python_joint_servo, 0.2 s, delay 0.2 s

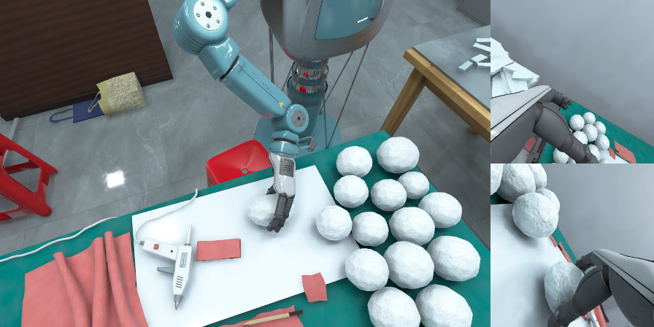R joints 83 52 -121 96 3 -71 104, 557 -412 54, 22 -45 -86, 90 -24 36, 93, tips 15 -7 124, 21 100 125, 4 101 126. L joints 78 47 -63 120 44 -57 134, 569 73 363, 28 -88 -39, -86 -41 30, 96, tips 15 12 123, 21 -106 124, 4 -106 125. Torso joints 257. Camera 807 -550 677, -54 17 -83, 34 94 -3
right.servo_j([1.452, 0.900, -2.110, 1.671, 0.047, -1.242, 1.811])
right.gripper.move(0.093)
right.move_thumb(0.015, -0.007, 0.124)
right.move_index(0.021, 0.100, 0.125)
right.move_middle(0.004, 0.101, 0.126)
left.servo_j([1.359, 0.826, -1.108, 2.099, 0.760, -1.003, 2.335])
left.gripper.move(0.096)
left.move_thumb(0.015, 0.012, 0.123)
left.move_index(0.021, -0.106, 0.124)
left.move_middle(0.004, -0.106, 0.125)
torso.move(0.257)

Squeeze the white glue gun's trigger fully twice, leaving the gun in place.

right.servo_j([1.466, 0.893, -2.135, 1.673, 0.053, -1.244, 1.826])
right.gripper.move(0.094)
right.move_thumb(0.015, -0.008, 0.124)
right.move_index(0.021, 0.102, 0.125)
left.servo_j([1.355, 0.826, -1.110, 2.097, 0.757, -1.000, 2.335])
torso.move(0.259)
